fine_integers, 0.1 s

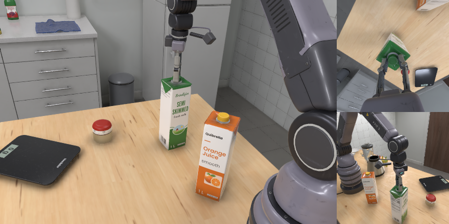R 477 77 1145, 0 -1 -100, -91 42 0, 26. Camera -237 324 1461, 82 -26 -51, -27 -96 5
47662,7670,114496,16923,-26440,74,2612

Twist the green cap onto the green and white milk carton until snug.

47444,7694,113506,10889,-29367,30,23
